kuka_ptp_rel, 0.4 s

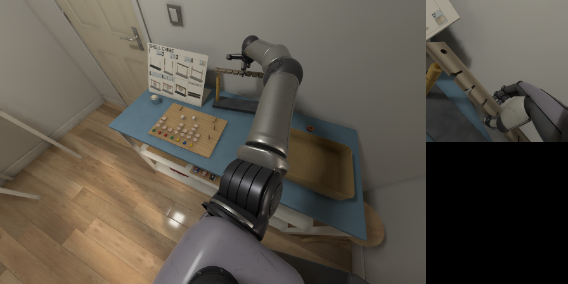R joints 154 70 -13 47 111 41 -146, 369 -739 1045, 1 -3 -100, 38 -93 3, 26, tips 12 20 105, 20 58 105, 5 58 105, -8 36 47. Torso joints 833. Base. Head -55 58. Camera 90 -60 1492, 30 -43 -85, -82 -57 0

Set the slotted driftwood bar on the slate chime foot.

PTP_REL {A1 2.49, A2 0.62, A3 -3.13, A4 2.35, A5 -1.25, A6 -2.32, A7 3.57}
GRIP(10.7)
